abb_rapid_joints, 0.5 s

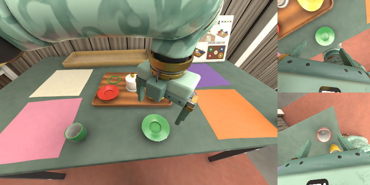R joints 132 95 -87 70 -157 144 -164, 385 -704 90, -1 0 -100, -98 17 1, 87. L joints 134 0 -83 100 150 -113 94, 410 -77 139, 0 -2 -100, -71 -71 1, 110. Torso joints 106. Base. Head -6 46. Camera 265 -8 354, 69 -7 -72, -10 -100 0
T_ROB_R: MoveAbsJ [131.9,94.6,-87.2,69.7,-157.3,144.2,-164.1], vmax, fine, tool0;
T_ROB_R: g_MoveTo 87.0;
T_ROB_L: MoveAbsJ [134.1,0.0,-82.6,99.8,149.6,-112.7,93.8], vmax, fine, tool0;
T_ROB_L: g_MoveTo 110.0;
Set_torso [106.0];
Set_base [0.0,0.0,0.0];
Set_head [-5.7,45.9];

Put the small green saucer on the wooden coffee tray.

T_ROB_R: MoveAbsJ [131.9,95.2,-88.6,70.2,-154.7,141.6,-160.9], vmax, fine, tool0;
T_ROB_L: MoveAbsJ [131.6,-0.5,-83.9,101.5,145.9,-110.6,94.1], vmax, fine, tool0;
Set_head [-5.6,45.9];
